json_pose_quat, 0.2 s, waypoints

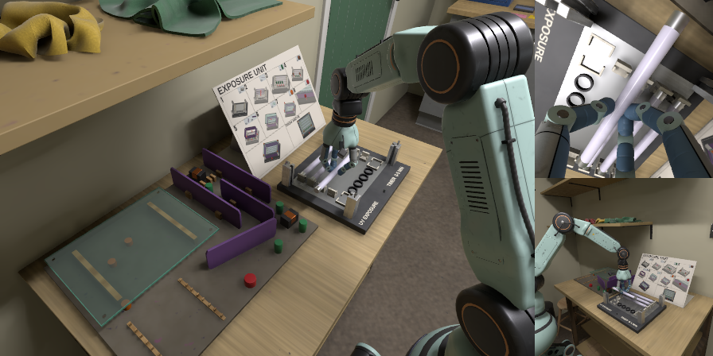R 398 -288 91, 0 1 -100, 100 -1 0, 7, tips 0 -19 147, 5 6 147, -5 6 146. Base. Camera 116 413 690, 44 -61 -66, -80 -60 2
{"arm": {"position": [0.398, -0.288, 0.091], "rotation": [0.004, -0.710, -0.704, -0.003], "gripper": 0.007, "thumb": [0.000, -0.019, 0.147], "index": [0.005, 0.006, 0.147], "middle": [-0.005, 0.006, 0.146]}, "base": [0.000, 0.000, 0.000]}

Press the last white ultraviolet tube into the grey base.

{"arm": {"position": [0.390, -0.329, 0.080], "rotation": [0.001, -0.711, -0.704, 0.000], "gripper": 0.015, "thumb": [0.000, 0.003, 0.135], "index": [-0.019, -0.012, 0.125], "middle": [0.019, -0.011, 0.126]}}
